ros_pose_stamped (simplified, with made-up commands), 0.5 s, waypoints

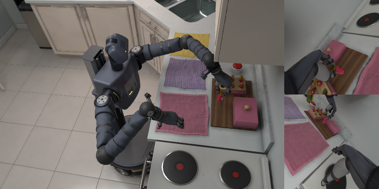R 469 -221 1082, 0 0 -100, 82 58 0, 96, tips 15 -12 123, 21 106 124, 4 106 125, -13 107 122, -28 104 102. L 661 106 1055, 0 0 -100, -99 17 0, 12, tips 16 -32 124, 24 -61 125, 6 -58 125, -10 -43 56, -22 -42 51. Base. Camera 752 -866 2196, -35 54 -77, 90 42 -11
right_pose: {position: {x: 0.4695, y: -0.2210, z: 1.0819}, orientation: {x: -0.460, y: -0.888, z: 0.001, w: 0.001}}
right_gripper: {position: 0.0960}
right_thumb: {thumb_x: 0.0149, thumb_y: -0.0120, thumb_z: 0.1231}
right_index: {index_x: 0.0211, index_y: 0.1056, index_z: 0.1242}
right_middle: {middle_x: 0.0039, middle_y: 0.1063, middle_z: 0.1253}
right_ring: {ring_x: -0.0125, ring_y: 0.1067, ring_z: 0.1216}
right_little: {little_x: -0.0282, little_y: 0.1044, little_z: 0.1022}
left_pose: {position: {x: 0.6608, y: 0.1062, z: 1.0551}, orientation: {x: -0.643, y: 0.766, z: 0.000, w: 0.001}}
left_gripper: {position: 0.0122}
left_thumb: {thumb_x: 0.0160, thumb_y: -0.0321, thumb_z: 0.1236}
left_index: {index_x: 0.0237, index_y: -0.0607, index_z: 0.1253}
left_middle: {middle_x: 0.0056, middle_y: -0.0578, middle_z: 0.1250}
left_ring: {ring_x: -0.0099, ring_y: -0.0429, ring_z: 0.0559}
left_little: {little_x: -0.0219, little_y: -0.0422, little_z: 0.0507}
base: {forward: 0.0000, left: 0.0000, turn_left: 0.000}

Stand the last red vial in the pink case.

right_pose: {position: {x: 0.4693, y: -0.2210, z: 1.0820}, orientation: {x: -0.460, y: -0.888, z: 0.001, w: 0.001}}
left_pose: {position: {x: 0.6465, y: 0.2398, z: 1.0492}, orientation: {x: -0.643, y: 0.766, z: 0.001, w: 0.000}}
left_gripper: {position: 0.0006}
left_thumb: {thumb_x: 0.0177, thumb_y: -0.0493, thumb_z: 0.1180}
left_index: {index_x: 0.0217, index_y: -0.0507, index_z: 0.1213}
left_middle: {middle_x: 0.0054, middle_y: -0.0494, middle_z: 0.1212}
left_ring: {ring_x: -0.0100, ring_y: -0.0427, ring_z: 0.0558}
left_little: {little_x: -0.0213, little_y: -0.0414, little_z: 0.0511}
